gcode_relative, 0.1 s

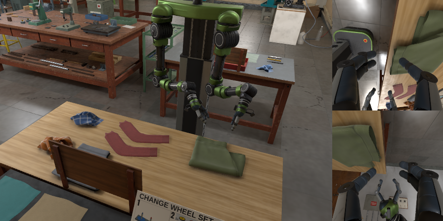R 356 204 922, 7 66 -75, -99 -6 -14, 51, tips 0 -34 145, 12 33 147, -12 34 146. L 357 384 922, 13 -19 -97, 99 4 12, 50, tips 0 34 145, 12 -33 147, -12 -33 147. Base. Camera 1731 437 1832, -80 -29 -53, -36 93 3

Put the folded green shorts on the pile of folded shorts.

T1 G91 G1 X-2.0 Y-1.1 Z1.0 A0.1 B-0.2 C0.0 S50.3
T2 G91 G1 X-2.0 Y-1.1 Z1.2 A0.1 B-0.2 C0.0 S50.5
M100 (base) 10.8 6.0 -0.1
